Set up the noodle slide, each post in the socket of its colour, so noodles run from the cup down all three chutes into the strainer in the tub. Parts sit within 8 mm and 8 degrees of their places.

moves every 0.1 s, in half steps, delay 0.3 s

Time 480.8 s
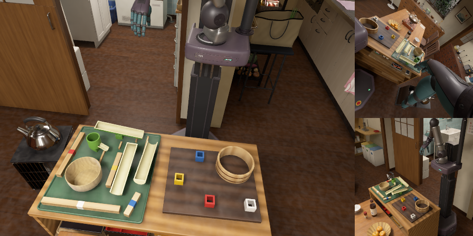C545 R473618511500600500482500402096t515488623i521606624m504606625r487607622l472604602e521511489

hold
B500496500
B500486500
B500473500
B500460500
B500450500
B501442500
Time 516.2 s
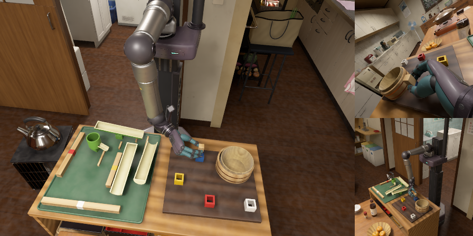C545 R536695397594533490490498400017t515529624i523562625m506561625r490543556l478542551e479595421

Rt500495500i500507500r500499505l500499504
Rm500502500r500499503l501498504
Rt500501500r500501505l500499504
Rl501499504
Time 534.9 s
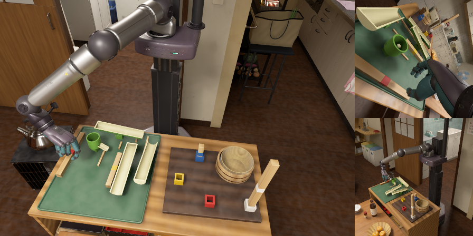C545 R401697388495595469599501485038t515520624i524574626m506574625r490540565l479539559e445601433

hold
hold
hold
hold
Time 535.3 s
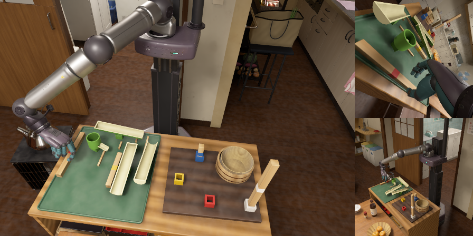C545 R397702389495595468599501486038t515520624i524574626m506574625r490540565l479539559e440607437

R503498501
R504498500
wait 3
R503500501
R503510501
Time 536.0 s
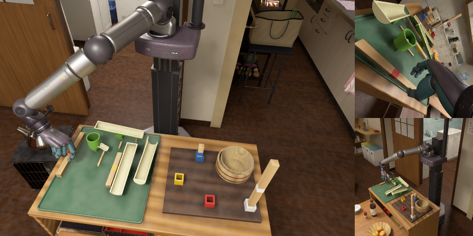C545 R397702389495595468599501486038t515520624i524574626m506574625r490540565l479539559e440607437

R503524501
R501534502
R500536500
R501532502
R501526502
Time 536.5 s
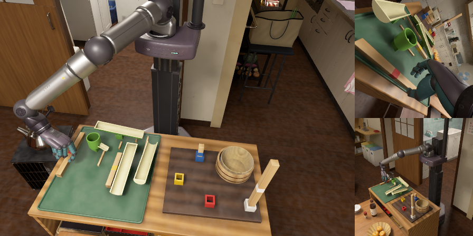C545 R398704389495595468599501486038t515520624i524574626m506574625r490540565l479539559e440608437

hold
R503506501
hold
hold
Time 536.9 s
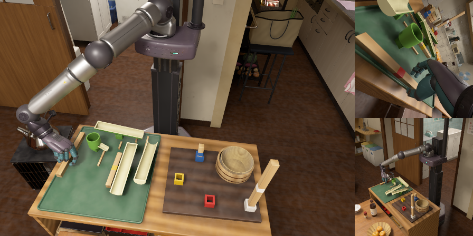C545 R397709389495595468599501486038t515520624i524574626m506574625r490540565l479539559e438613440

hold
Rt500499500i500494500m500495500
hold
Ri500494500m500495500
Ri500494500m500495500
Ri500494500m500495500
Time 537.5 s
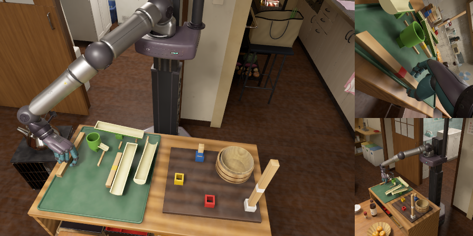C545 R397710388495595468599501486038t515520624i524573626m506573625r490540565l479539559e438614440

Ri500494500m500495500
Ri500494500m500495500
Ri500494500m500495500
Ri500493500m500495500
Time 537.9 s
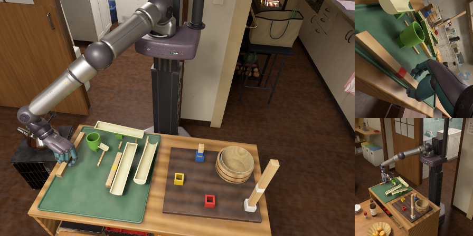C545 R398710388495595468599501486031t515519624i524565626m506566625r490540565l479539559e438614440

Ri500493499m500495500
Ri500498499m500495500
Rm500495500
Rt500503500i499499499m500499499
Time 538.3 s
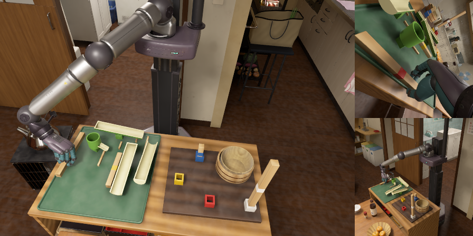C545 R398710388495595468599501486025t515519624i524558626m506560626r490540565l479539559e438614440

Rt501515498i498492498m500494497r500500499l500500499
Rt503528493i497486495m499489493r500500497l501500498
Rt504532490i497484494m499486492l501500497
R501496502t504531490i497483493m499485492r500500497
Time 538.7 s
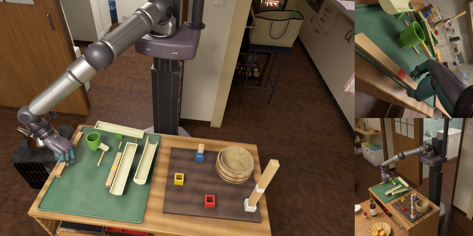C545 R398710388495595468599501486022t514519624i524557625m506556626r490540565l479539559e438614440

R501478502t504533488i496481492m499483491r500500497l501500497
R503452501t504533488
R509418499502500499500r500500497l500500498
R518394495506502501500l500500498
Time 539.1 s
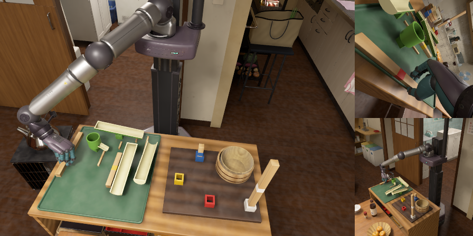C545 R398710388495595468599501486016t514524624i525555626m507555625r490540563l479539557e438614440

R544384486512510500500i497480491r499501497
R571384474519516500500
R598396464526526500500m500485492l500501499
R615408457532534498500t504535487i494483492r500501498l500501499
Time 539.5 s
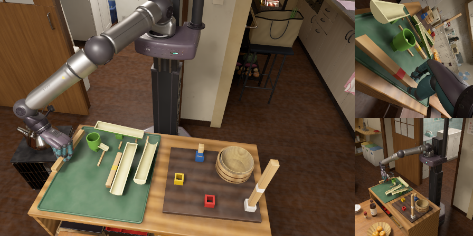C545 R398700388495595469599501486016t515524624i522555626m505554625r491540559l479539554e442604435

R623424455536542496500
R625436454538546492500
R623446455537550491500t506536487m497487493r500501499l500501499
R623452455537550488500
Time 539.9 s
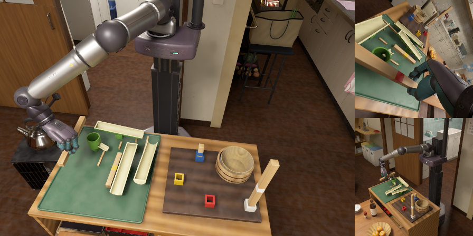C545 R412682383491598482596504473015t513523624i524553625m509554625r490541557l479540552e459587426

R625456454536550486500
R625462454536550482500
R626468455535550480500
R626474455533550477500
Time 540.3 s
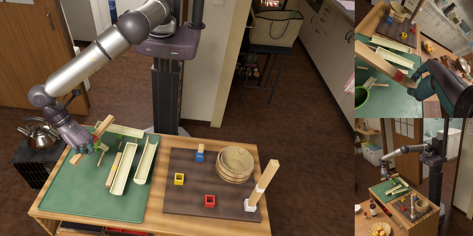C545 R432673376495600506586508449016t513521624i518552625m508553624r490542556l478541551e477578423

R627478457530548476500
R625482458529550474500
R626488460525550472500
R626494462524550470500
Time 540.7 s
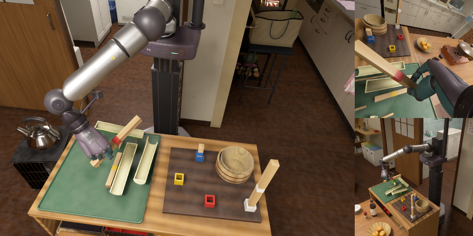C545 R454667369510596525569512429016t513522624i518552625m508553624r490542556l478541551e488575422

R627502464522550467500
R625506465521550465500
R626512467518550465500e545508504
R626516467515550464500
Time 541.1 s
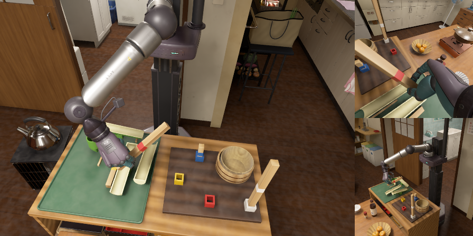C545 R476665362532588534549515414016t513522624i518552625m508553624r490542556l478541551e496574423

R626522471512550464500t504536487i501483492m497487493l500501500
R626526471510550463500
R629530472506548465500i500484492m497486492
R632534473505544466500t506536487i497489495m496483491
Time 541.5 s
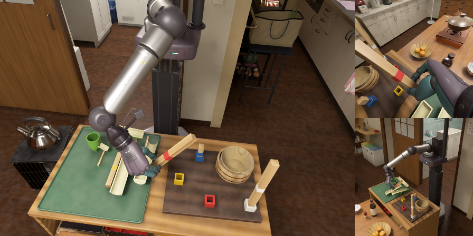C545 R499666356558576530526518405016t513522624i518552625m508553624r490542556l478541551e504574423

R632538473502538470500t509536487i496491496m497483491
R628542473499530477500i496489495m502487493e546536506
R611546477499522484500i496486494m501486493
R588550482499514491500t507534488i496484493m498483491
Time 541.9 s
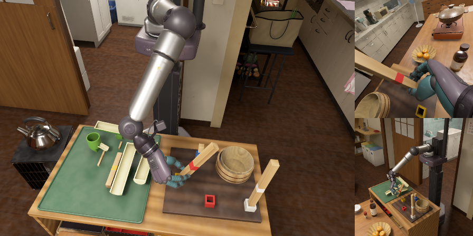C545 R521670350578560514503519402015t509523624i525552625m503554625r490542556l478542551e511575424

R557550489
R530546495i495485493m496481488
R512530500t507534488i493487494m498482489
hold
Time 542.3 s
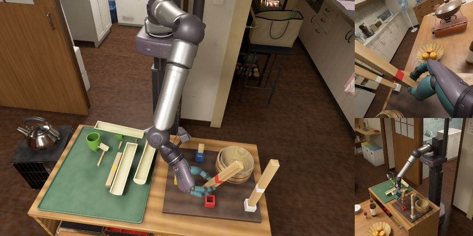C545 R541678345586551503491520402015t513524624i526554626m509556626r490542556l478542551e517582425

Rt508534487i494485493m499484491
Rt506534488i496482492m501486493
Ri496480491m500486492
Ri496481492m497483491
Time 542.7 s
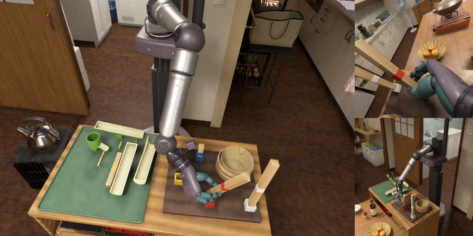C545 R545684344586550501490520403016t514524624i524555626m504554625r490542556l478542551e518587425

Ri493486494m497482490
R497498502
Rt506535487m500485491
Ri494484493m500486492
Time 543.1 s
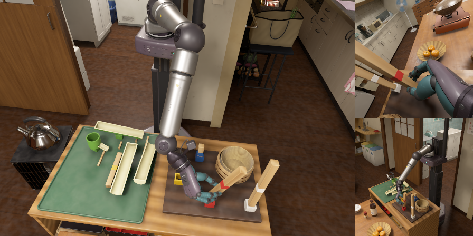C545 R545684344586551501490520403015t514523624i528552625m508555626r490542556l478542551e518587425

R495498503
Rt504535487i495482492m502488493
R495498503i497479490m504490495
Rt501533488i499477489
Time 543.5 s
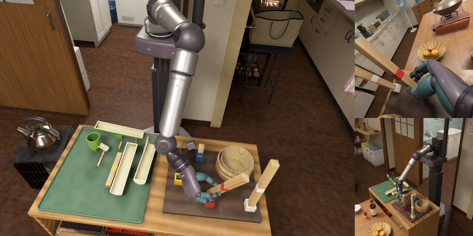C545 R545684344586551501490520403016t516523624i524554626m503554625r490542556l478542551e518587425

Rt499533488m500487493
Rt500533488i495482492m499484491
hold
hold
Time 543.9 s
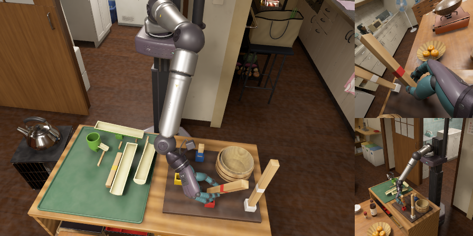C545 R545684344586551501490520403015t518524624i525555626m506555626r490542556l478542551e518587425

Rm503487493
hold
Rt502534488i496481491
Rt501533488m502485492
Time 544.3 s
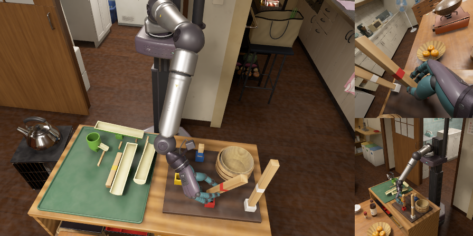C545 R545684344586551501490520403015t515524624i523555626m501554626r490542556l478542551e518587425

R498498501499502498500
R496500498495506492500
R492502495491508487500
R490502492489510483500
